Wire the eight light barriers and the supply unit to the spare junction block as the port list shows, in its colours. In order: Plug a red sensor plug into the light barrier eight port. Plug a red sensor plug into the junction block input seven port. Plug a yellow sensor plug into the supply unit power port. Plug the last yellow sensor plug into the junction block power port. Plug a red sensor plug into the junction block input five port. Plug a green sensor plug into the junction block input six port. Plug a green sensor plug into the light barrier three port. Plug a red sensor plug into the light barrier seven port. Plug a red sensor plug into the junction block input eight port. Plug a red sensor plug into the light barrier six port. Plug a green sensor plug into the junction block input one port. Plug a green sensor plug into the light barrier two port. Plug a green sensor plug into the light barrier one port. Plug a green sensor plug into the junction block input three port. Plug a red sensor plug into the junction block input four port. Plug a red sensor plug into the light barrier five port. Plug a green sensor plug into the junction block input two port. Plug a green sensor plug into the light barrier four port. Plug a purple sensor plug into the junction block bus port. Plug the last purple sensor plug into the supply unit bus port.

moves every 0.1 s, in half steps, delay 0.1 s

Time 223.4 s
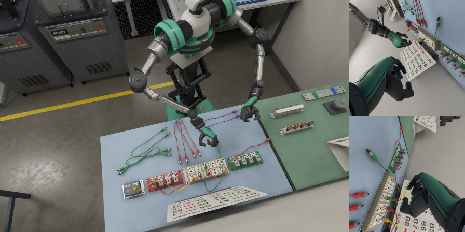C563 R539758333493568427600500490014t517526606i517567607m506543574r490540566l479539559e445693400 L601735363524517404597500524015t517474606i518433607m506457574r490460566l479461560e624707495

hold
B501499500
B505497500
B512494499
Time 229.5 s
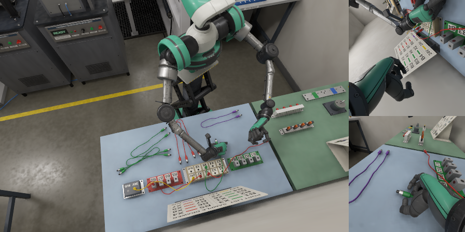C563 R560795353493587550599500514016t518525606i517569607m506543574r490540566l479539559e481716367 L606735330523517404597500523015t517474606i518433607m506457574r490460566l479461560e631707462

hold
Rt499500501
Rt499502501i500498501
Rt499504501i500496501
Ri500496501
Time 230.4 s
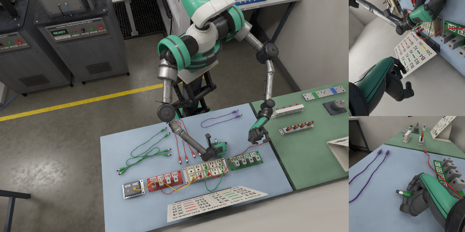C563 R560795353493587549599500514009t518529606i518563607m506543574r490540566l479539559e481716367 L606735330523517404597500523015t517474606i518433607m506457574r490460566l479461560e631707462

Rt499503500i500495500
Rt499504500i500495500
Rt499503501i500496501
Rt499502499i500498499
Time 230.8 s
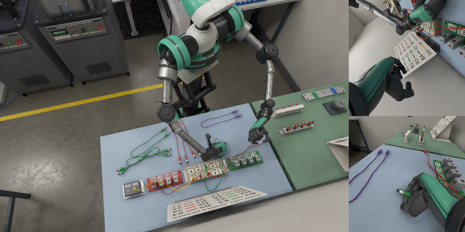C563 R560795353493587549599500514004t518531606i518558608m506543574r490540566l479539559e481716367 L606735330523517404597500523015t517474606i518433607m506457574r490460566l479461560e631707462

Rt500508497i501492496m500500498r500500497l500500498
Rt501514494i503488493m500500497
Rt501514494i503487493m500500497r500500497l500500497
Rm500500497r500500497
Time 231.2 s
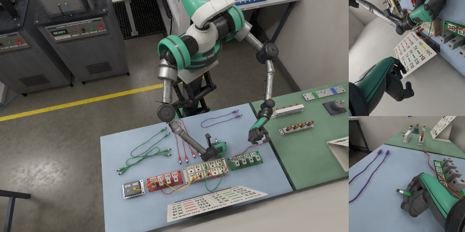C563 R560796353493587549599500514002t519533605i523557608m506543571r490540563l479540558e481716367 L606735330523517404597500523015t517474606i518433607m506457574r490460566l479461560e631707462

Rm500500497r500500497l501500498
Rm500500497r500500497l501501498
hold
Rm500500497r500501497l500500498
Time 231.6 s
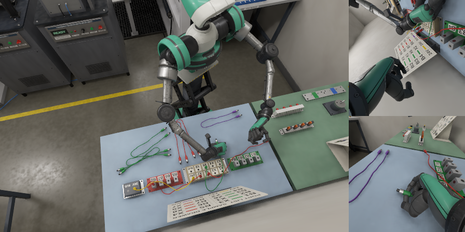C563 R560795353493587549599500514001t518534606i519557607m507543567r490540560l479540554e481716367 L606735330523517404597500523015t517474606i518433607m506457574r490460566l479461560e631707462

R499504501
Rm500500497r500501498l500500498
hold
Rm500501498r499501498l500501498
R499500501
R499496501
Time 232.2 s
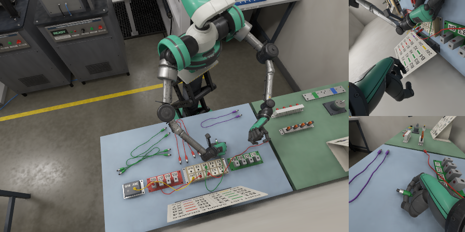C563 R560795353493587549599500514001t518534606i519557607m507544563r490541557l479541552e481716367 L606735330523517404597500523015t517474606i518433607m506457574r490460566l479461560e631707462

R500484500i503487493m500501499r500502499l500501499
R500472500t500509496i502490495
R500458500t500506498i501493497
R499450501
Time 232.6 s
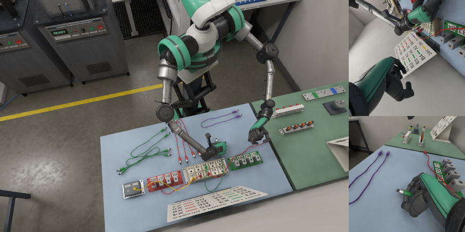C563 R560792353493587549599500515002t518534606i518557608m506545562r490543555l478542551e478714366 L606735330523517404597500523015t517474606i518433607m506457574r490460566l479461560e631707462

R500454500
R500468500
R500484500
hold
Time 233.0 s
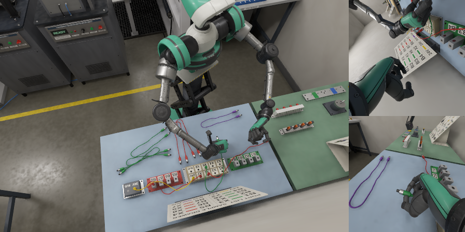C563 R560784353493587549599500514003t518533607i518558609m506545562r490543555l478542550e475711366 L606735330523517404597500523015t517474606i518433607m506457574r490460566l479461560e631707462

hold
hold
R501490501494500500500 L507502510
R504478499485500498500e481476493 L517506525
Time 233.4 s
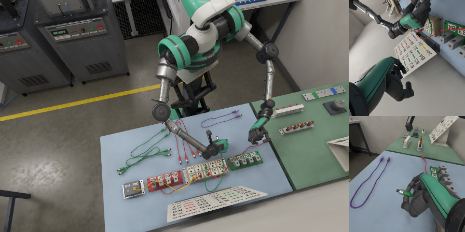C563 R560783353493587548599500515003t518533607i518558609m506545562r490543555l478542550e475711365 L606735330523517404597500523015t517474606i518433607m506457574r490460566l479461560e631707462

R510458493472498496500 L534514547
R518444490459498493500 L546520563
R529434485448498493500 L553522574500498500500
R538430479441496491500 L550520571
